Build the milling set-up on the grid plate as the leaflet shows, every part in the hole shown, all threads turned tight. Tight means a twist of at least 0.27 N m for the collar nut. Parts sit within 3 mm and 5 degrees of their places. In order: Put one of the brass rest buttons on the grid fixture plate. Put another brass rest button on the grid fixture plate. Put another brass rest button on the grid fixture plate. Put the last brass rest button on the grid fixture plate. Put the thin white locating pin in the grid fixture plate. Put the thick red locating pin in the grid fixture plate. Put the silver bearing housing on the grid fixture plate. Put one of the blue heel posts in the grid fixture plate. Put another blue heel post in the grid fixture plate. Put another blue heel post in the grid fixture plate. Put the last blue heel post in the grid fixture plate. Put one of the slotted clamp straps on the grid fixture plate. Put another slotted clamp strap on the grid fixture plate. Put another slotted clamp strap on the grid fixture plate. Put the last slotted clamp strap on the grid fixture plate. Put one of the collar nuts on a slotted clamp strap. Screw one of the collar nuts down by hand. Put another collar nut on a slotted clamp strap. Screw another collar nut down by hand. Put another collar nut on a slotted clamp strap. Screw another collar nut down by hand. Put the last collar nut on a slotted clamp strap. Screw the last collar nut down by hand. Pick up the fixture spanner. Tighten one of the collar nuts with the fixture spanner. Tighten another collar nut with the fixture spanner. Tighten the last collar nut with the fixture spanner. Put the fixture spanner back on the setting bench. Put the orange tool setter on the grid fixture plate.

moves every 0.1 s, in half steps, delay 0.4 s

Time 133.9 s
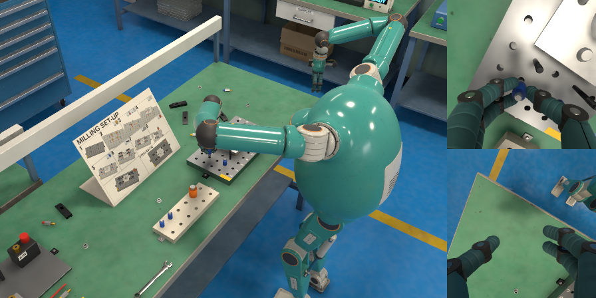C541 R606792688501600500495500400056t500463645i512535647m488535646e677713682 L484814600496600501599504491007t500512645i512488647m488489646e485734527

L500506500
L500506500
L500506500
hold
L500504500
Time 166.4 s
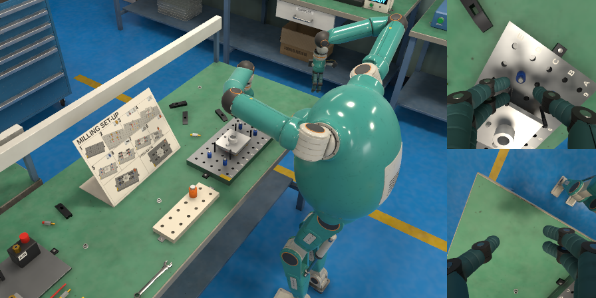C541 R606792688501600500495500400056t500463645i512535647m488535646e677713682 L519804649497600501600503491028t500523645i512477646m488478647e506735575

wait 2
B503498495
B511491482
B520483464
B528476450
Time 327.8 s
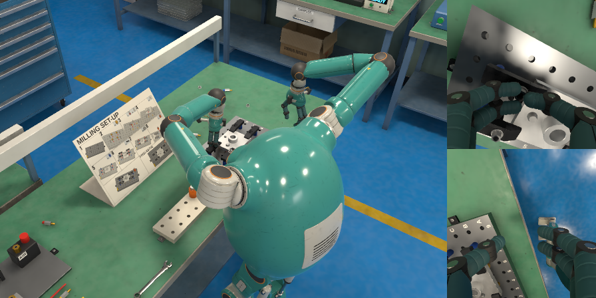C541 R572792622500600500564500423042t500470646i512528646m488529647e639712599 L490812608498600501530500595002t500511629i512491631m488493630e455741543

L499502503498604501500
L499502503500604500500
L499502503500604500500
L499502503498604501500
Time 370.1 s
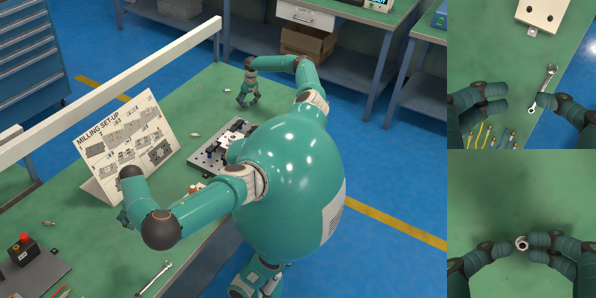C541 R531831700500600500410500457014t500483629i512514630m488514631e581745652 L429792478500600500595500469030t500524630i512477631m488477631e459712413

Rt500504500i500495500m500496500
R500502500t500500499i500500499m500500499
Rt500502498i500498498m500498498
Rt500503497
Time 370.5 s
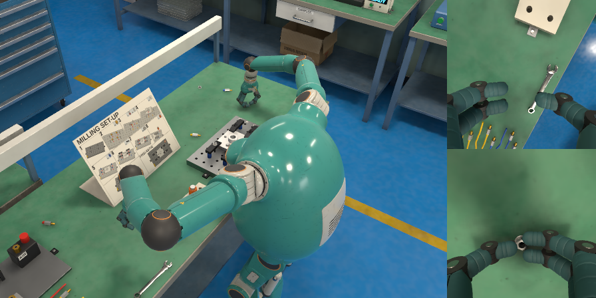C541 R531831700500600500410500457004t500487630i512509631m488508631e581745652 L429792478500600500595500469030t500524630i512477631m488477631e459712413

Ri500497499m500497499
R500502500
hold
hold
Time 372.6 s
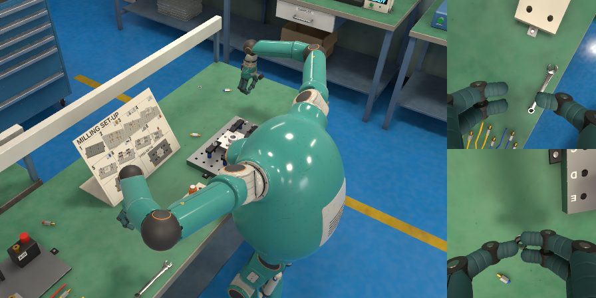C541 R528804690500600501437501422002t500488629i512507631m488506631e590731650 L429792478500600500595500469030t500524630i512477631m488477631e459712413

R485500448500436500500
R483500449500436500500
R483500449500436500500
R485502448500436500500
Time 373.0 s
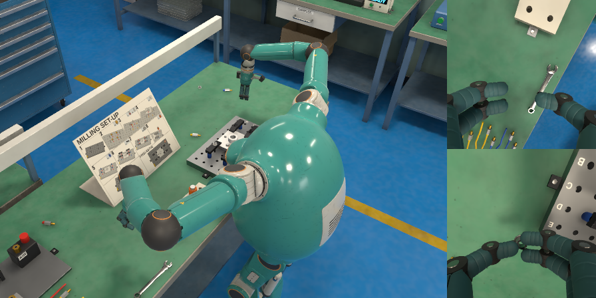C541 R525804678500600502482502402002t500488629i512507631m488506631e592729650 L429792478500600500595500469030t500524630i512477631m488477631e459712413

R485502448502436499500
R485500448501436498500
R485500448501436498500e488496501
R485500448500436500500
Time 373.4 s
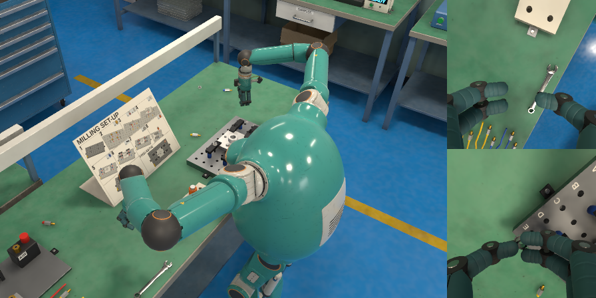C541 R521804667500600501532501405002t500488629i512507631m488506631e593729650 L429792478500600500595500469030t500524630i512477631m488477631e459712413

R483502449500436500500
R485508448500436500500
R486510450500438500500
R489522462500452500500
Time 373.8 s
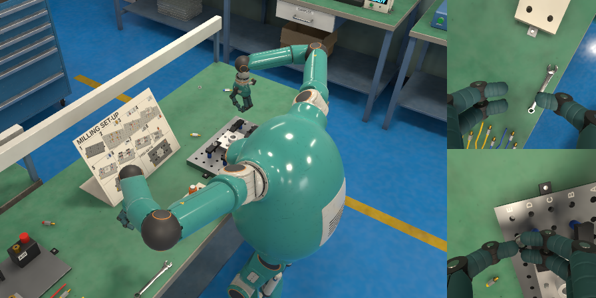C541 R518804655500600502573502432002t500488629i512507631m488506631e591729650 L429792478500600500595500469030t500524630i512477631m488477631e459712413

R490532474502466499500
R496522487500482500500
hold
R500500500
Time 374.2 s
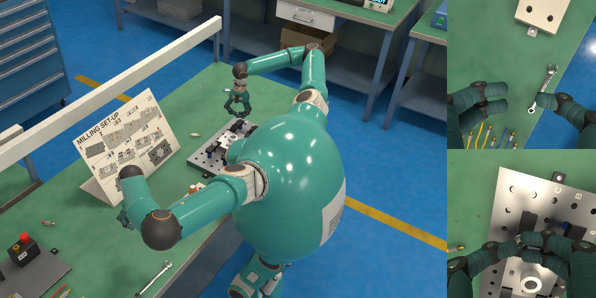C541 R514805644499600502597502475002t500488629i512507631m488506631e588731651 L429793478500600500595500469030t500524630i512477631m488477631e459712413

hold
hold
hold
hold
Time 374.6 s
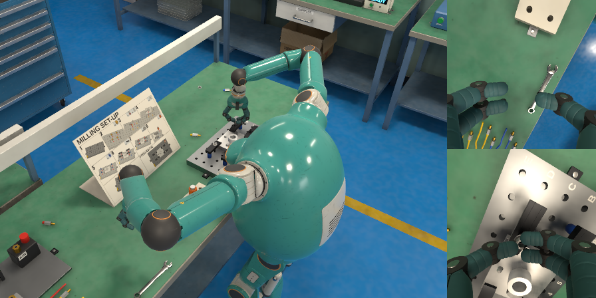C541 R513810640499600502600502491002t500488629i512507631m488506631e586734651 L429792478500600500595500469030t500524630i512477631m488477631e459712413

R499498502502500499500
Rt500503500i500497498m500497498
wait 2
Rt500504497 E493500
E471500
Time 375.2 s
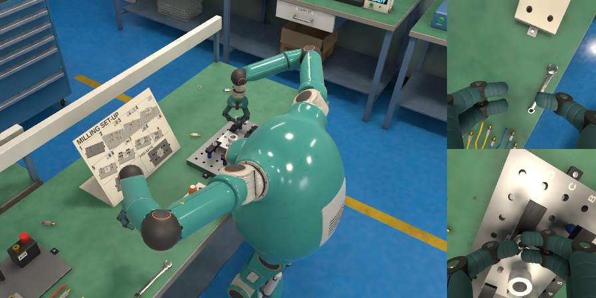C541 R513809640499600502600502491002t500488629i512507631m488506631e586734651 L429792478500600500595500469030t500524630i512477631m488477631e459712413

E439500
E406500
E380500
E365500
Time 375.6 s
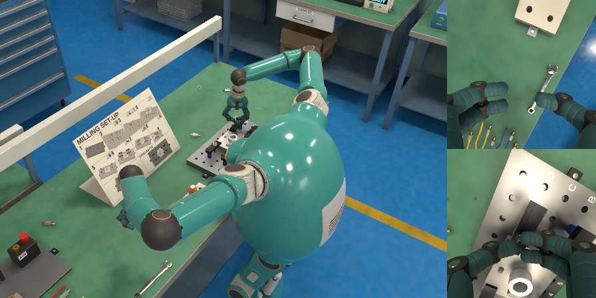C541 R513809640499600502600502491001t500488631i512506630m488506630e586734651 L429792478500600500595500469030t500524630i512477631m488477631e459712413

E365500
E378500
E404500
E440500
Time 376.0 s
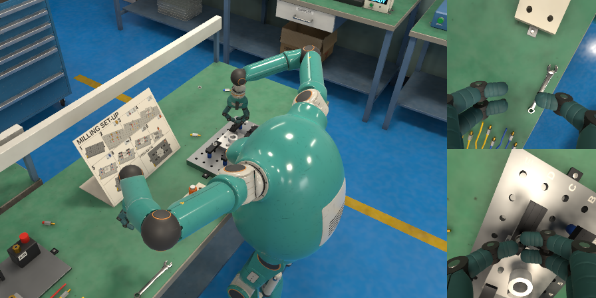C541 R513809640499600502600502491002t500488630i512507630m488506630e586734651 L429792478500600500595500469030t500524630i512477631m488477631e459712413

hold
hold
hold
hold
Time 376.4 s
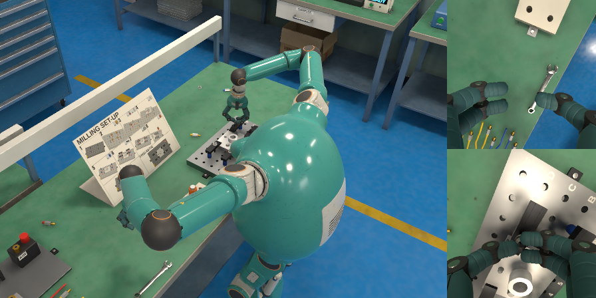C541 R513809640499600502600502491002t500488630i512507630m488506630e586734651 L429792478500600500595500469030t500524630i512477631m488477631e459712413

hold
hold
hold
R499502498
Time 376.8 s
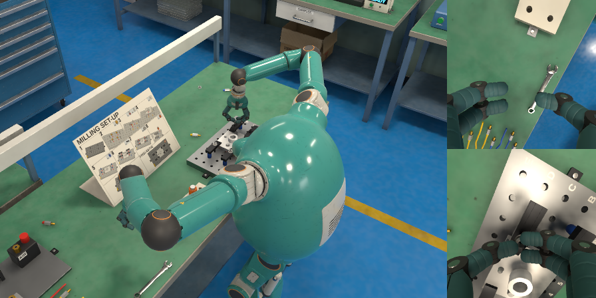C541 R513809640499600502600502491002t500488630i512507630m488506630e586734651 L429792478500600500595500469030t500524630i512477631m488477631e459712413

R499502496
R499502496
R501502498
R501504498
R500504500
R500506500
R500508500
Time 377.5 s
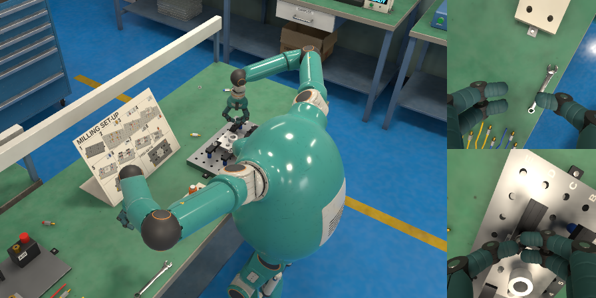C541 R513810640499600502600502491002t500488630i512507630m488506630e585734651 L429792478500600500595500469030t500524630i512477631m488477631e459712413

R500508500
hold
R501504498
R500504500
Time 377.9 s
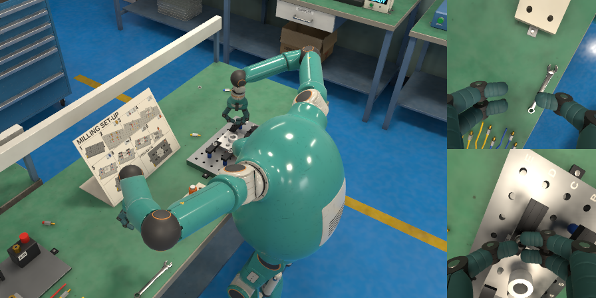C541 R513811640499600502600502491002t500488630i512506630m488506630e585734651 L429792478500600500595500469030t500524630i512477631m488477631e459712413

hold
hold
hold
R501504498498544499500
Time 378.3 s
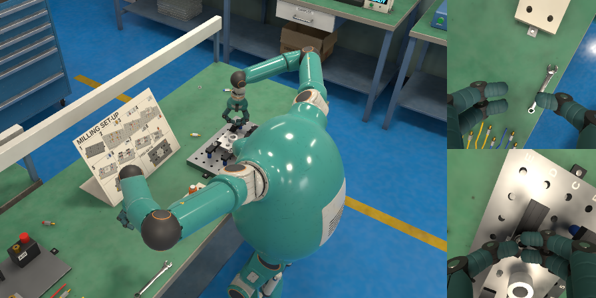C541 R513812640499600503600502491002t500488630i512507631m488506630e585735652 L429792478500600500595500469030t500524630i512477631m488477631e459712413

R501504498498590501500t500506496i500495497m500495497
R501504498496606501500t500507496e496500501
R500502500496606501500
R500502500498606499500
R501502498498606499500
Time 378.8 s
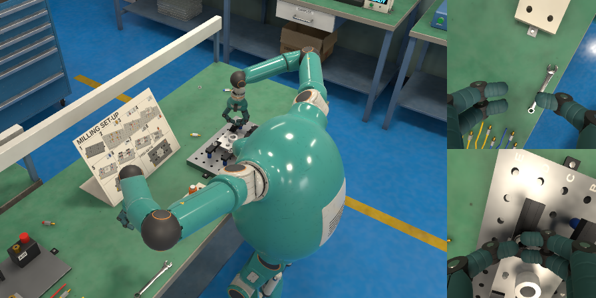C541 R513812640499600502595502468002t500488630i512507630m488506630e585735652 L429792478500600500595500469030t500524630i512477631m488477631e459712413

R501502498498606501500
R500502500498606501500
R500502500496606501500
R501502498496606501500e500498500
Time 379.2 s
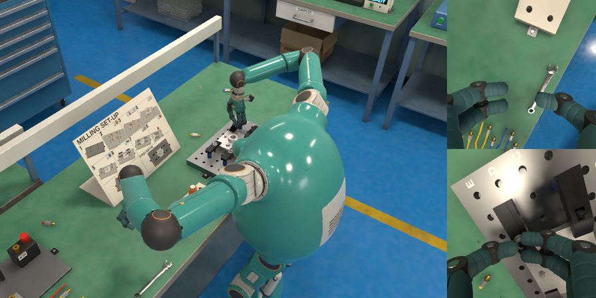C541 R513812640500600502543502410002t500488630i512507630m488506630e584736652 L429792478500600500595500469030t500524630i512477631m488477631e459712413

R501502498498606501500
R501502498498606501500
R501502498498606501500
R501502498496606501500
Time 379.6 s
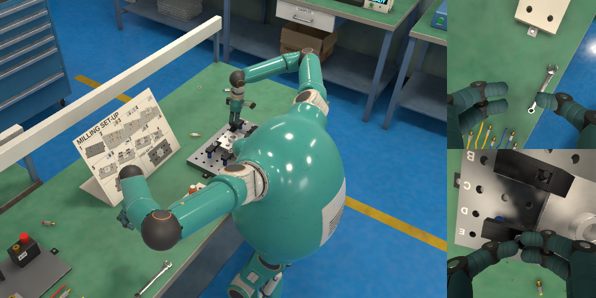C541 R513812640500600500465500406002t500488630i512507630m488506630e585737652 L429792478500600500595500469030t500524630i512477631m488477631e459712413

R501502498496606501500
R501502498498606501500e502496499
R501502498498606501500
R501502498498606501500
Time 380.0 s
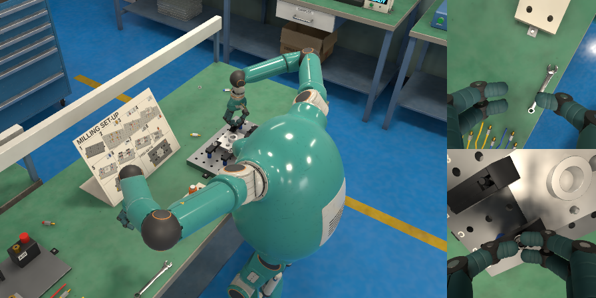C541 R513812640499600500408499461002t500488630i512507630m488506630e585737652 L429792478500600500595500469030t500524630i512477631m488477631e459712413

R501504498498606501500
R501504498498606501500
R501502498496604501500
R501502498496604501500
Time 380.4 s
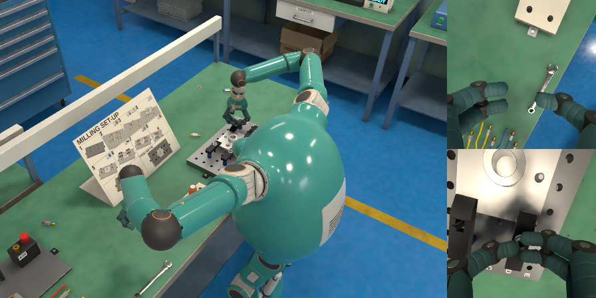C541 R513812640498600500408499540002t500488630i512507630m488506630e586736651 L429792478500600500595500469030t500524630i512477631m488477631e459712413

R501502498498606501500e498498499
R501502498498606499500
R501502498498606499500
R501502498498604501500
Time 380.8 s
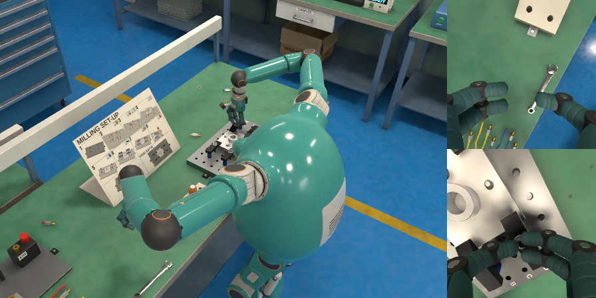C541 R513812640498600500465499594002t500488630i512507630m488506630e586738651 L429793478500600500595500469030t500524630i512477631m488477631e459712413

R501502498498604501500
R501502498498598501500
R501502498498562499500
hold
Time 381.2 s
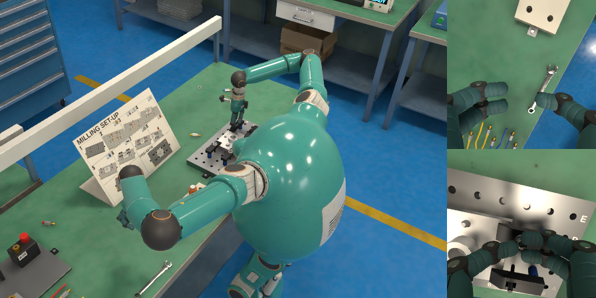C541 R513812640498600501543500590002t500488630i512507630m488506630e586738651 L429792478500600500595500469030t500524630i512477631m488477631e459712413

R501502498500502500500
hold
R500500500500500500500 L500488500501500502500
hold
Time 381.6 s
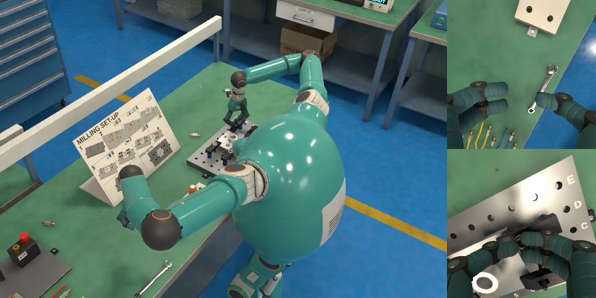C541 R513812640498600502585501552002t500488630i512507630m488506630e586739651 L429792478500600500595500469030t500524630i512477631m488477631e459712413

hold
L500502500
Rt500506497i500495498m500495498
Rt500502499i500498499m500498499
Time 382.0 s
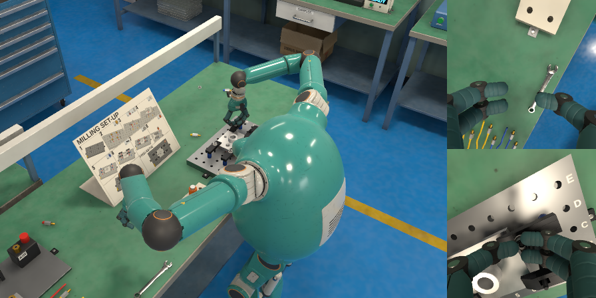C541 R513812640498600501586501552002t500488630i512507630m488506630e586739651 L429791479499600501595501469030t500524630i512477631m488477631e459712412

Rt500499500i500501500m500501500
Rt500498500i500502500m500502500
Rt500496500i500504500m500504500
Rt500495500i500506500m500506500
Rt500493500i500510500m500510500
Rt500496499
hold
Rm500503500
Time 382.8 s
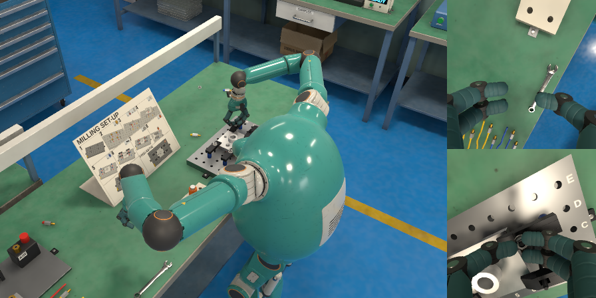C541 R513812640498600502585501552005t500486630i512509631m488508630e586739651 L429791478499600501595501469030t500524630i512477631m488477631e460712412

hold
hold
R500498500500496500500
R500496500502464501500
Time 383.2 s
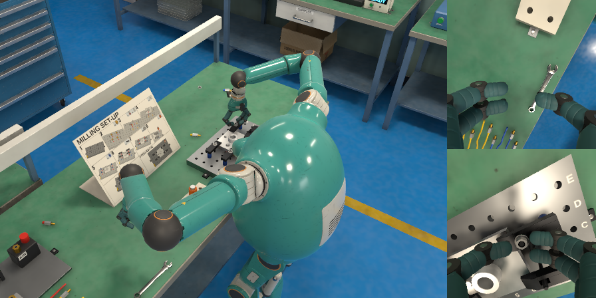C541 R513812640498600502585501552020t500481629i512518631m488517630e586739651 L429791478499600501595501469030t500524630i512477631m488477631e460712412

R500504500502422499500
R501510498502400499500
R501506498502396499500
R502500501502396499500
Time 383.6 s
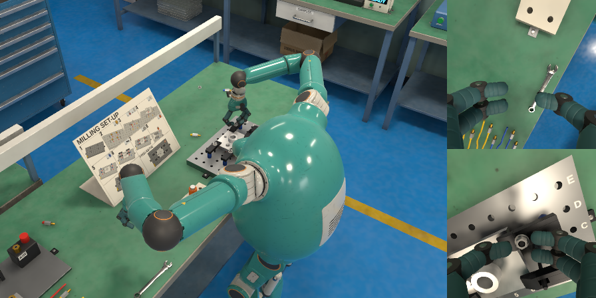C541 R513812640498600502583501556021t500480629i512519631m488519630e586739651 L429791478499600501595501469030t500524630i512477631m488477631e460712412

R501500502502394499500
R499500502502394501500e500492500
R500500500502396499500
R500500500502396499500
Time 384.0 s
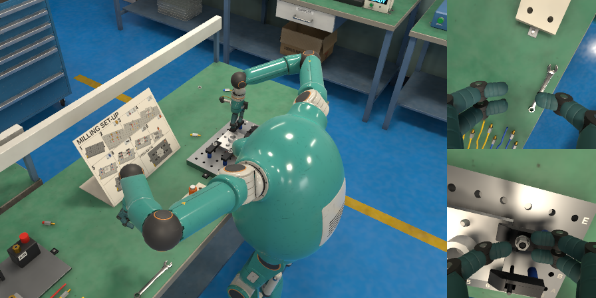C541 R513813640498600501522499597021t500480629i512519631m488519630e586739651 L429791479499600501595501469030t500524630i512477631m488477631e460712412

R500500500502394499500
R500500500502394499500
R500500500502396499500
R500500500502396499500e496494501
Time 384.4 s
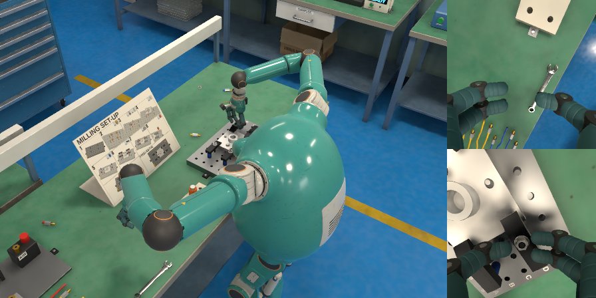C541 R513813640498600500445499584021t500480629i512519631m488519630e586738651 L429791478499600501595501469030t500524630i512477631m488477631e460712412

R498500499502394499500
R500500500502394499500
R500500500502396499500
R500500500502396499500
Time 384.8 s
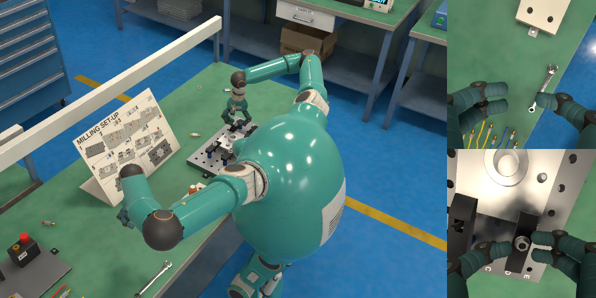C541 R513813640499600500402499519021t500480629i512519631m488519630e586738652 L429791478499600501595501469030t500524630i512477631m488477631e460712412

R500500500502394499500
R500500500502394499500e496492499
R500500500502396499500
R500500500502396499500
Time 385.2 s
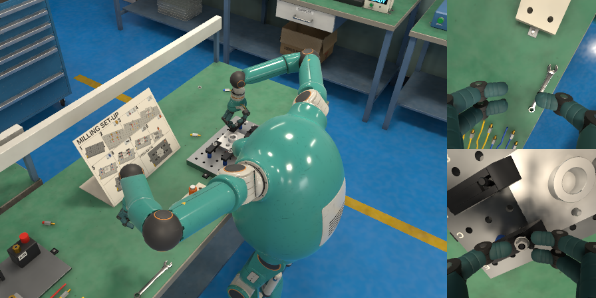C541 R513813640500600500418500442021t500480629i512519631m488519630e585738652 L429791478499600501595501469030t500524630i512477631m488477631e460712412

R501502498502396499500
R500502500502394499500
R500502500502394499500
R500502500502396499500
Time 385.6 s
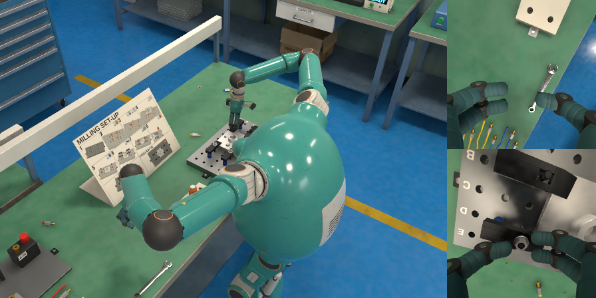C541 R513813640500600501485501401021t500480629i512519631m488519630e585737652 L429791478499600501595501469030t500524630i512477631m488477631e460712412

R500502500502398499500t500503500i500497500m500498500
R500502500500432500500t500506500i500495500m500495500
R500502500500474500500i500495500
Ri500495500m500495500
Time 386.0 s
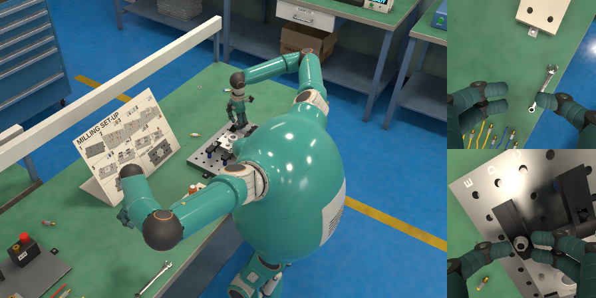C541 R513813640500600502561502421021t500480629i512519631m488519630e584737652 L429791479499600501595501469030t500524630i512477631m488477631e460712412

Rt500497500i500495500m500495500
Ri500495500m500495500
Ri500499500m500495500
R500500500i500501499m500495500
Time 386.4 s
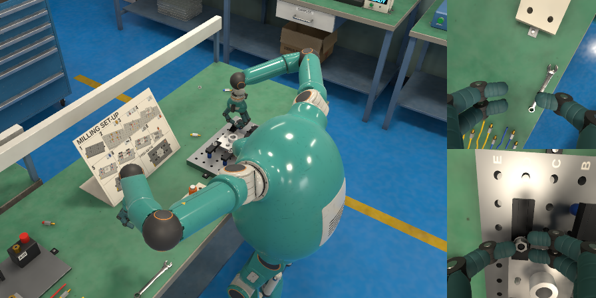C541 R513814640499600502588502452012t500485629i512514631m488514630e585737652 L429791478499600501595501469030t500524630i512477631m488477631e460712412

Rt500503499i500498498m500499499
Rt500506498i500495498m500497498
Rt500508497i500493498m500496497
Rt500505498
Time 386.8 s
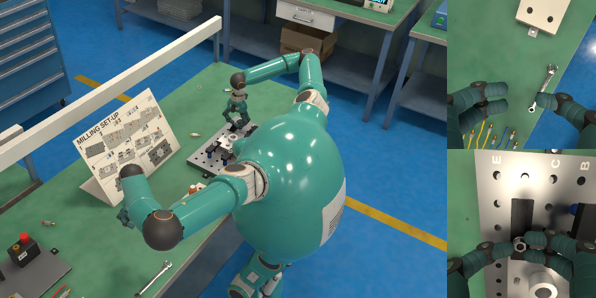C541 R513814640499600502588501452011t500482629i512511631m488509631e585737652 L429791478499600501595501469030t500524630i512477631m488477631e460712412

Rt500505498i500493497
hold
Rt500505498i500492496m500495497
hold
hold
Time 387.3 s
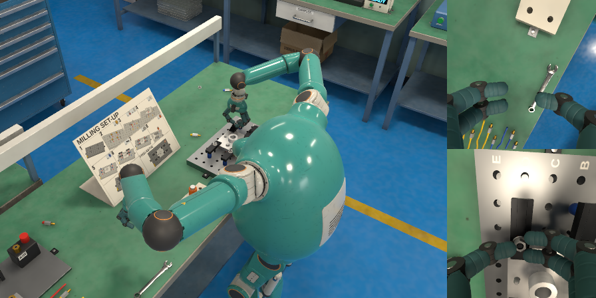C541 R513813639499600502588501452008t500486628i512511631m488509631e585737652 L429791478499600501595501469030t500524630i512477631m488477631e460712412

R500500500498544499500m500498499e498494499
R498500499498588501500t500505498i500492496
R498500499498604501500t500504498
R498500499498604501500t500505498
R498502499498604501500i500491496m500497499
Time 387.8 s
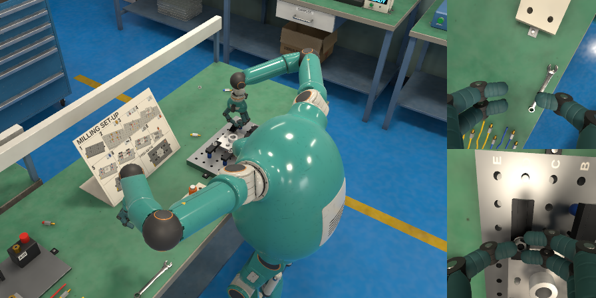C541 R513813640499600502588501452005t500486628i512511631m488506629e585737652 L429791479499600501595501469030t500524630i512477631m488477631e460712412

R498502499498606501500i500491495
R498502499498606501500
R498502499498604499500e498498499
R500502500498604499500
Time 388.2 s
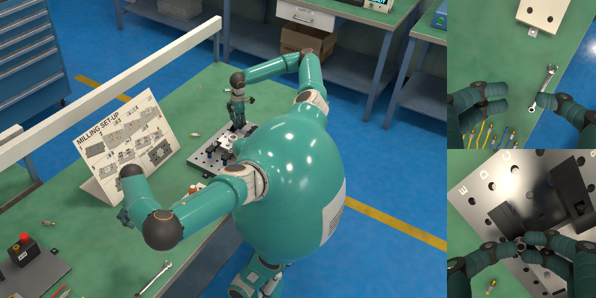C541 R513813640500600501533501406005t500486628i512511631m488506629e584737652 L429791479499600501595501469030t500524630i512477631m488477631e460712412

R500502500498606501500
R500500500498606501500
R500500500498604501500
R500502500498604501500
